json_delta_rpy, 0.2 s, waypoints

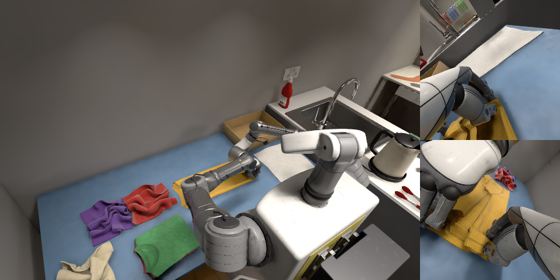R 645 -289 25, 0 3 -100, 5 100 3, 2, tips 18 45 131, 25 62 134, 6 64 134, -11 60 131. L 515 -285 24, 0 -4 -100, 5 100 -4, 1, tips 18 -47 131, 25 -63 135, 6 -65 134, -11 -61 132. Base. Camera -119 446 1081, 63 -42 -66, -52 -85 5

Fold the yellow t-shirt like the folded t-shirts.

{"right": {"position": {"x": 0.5, "y": 6.1, "z": 27.3}, "rotation": {"roll": -1.2, "pitch": 0.1, "yaw": 0.0}, "grip": 0.00, "thumb": {"thumb_x": 1.0, "thumb_y": 15.3, "thumb_z": -6.3}, "index": {"index_x": -1.8, "index_y": -10.3, "index_z": -4.2}, "middle": {"middle_x": 0.0, "middle_y": -5.6, "middle_z": -2.4}, "ring": {"ring_x": 0.0, "ring_y": -0.7, "ring_z": 0.1}}, "left": {"position": {"x": -0.4, "y": 5.8, "z": 27.4}, "rotation": {"roll": -0.7, "pitch": 0.0, "yaw": 0.0}, "grip": 0.00, "thumb": {"thumb_x": 1.1, "thumb_y": -14.3, "thumb_z": -6.2}, "index": {"index_x": -2.0, "index_y": 12.9, "index_z": -4.0}, "middle": {"middle_x": -0.2, "middle_y": 6.0, "middle_z": -2.5}, "ring": {"ring_x": 0.0, "ring_y": 0.8, "ring_z": -0.3}}, "base": {"forward": 0.1, "left": 0.0, "turn_left": 0.0}}
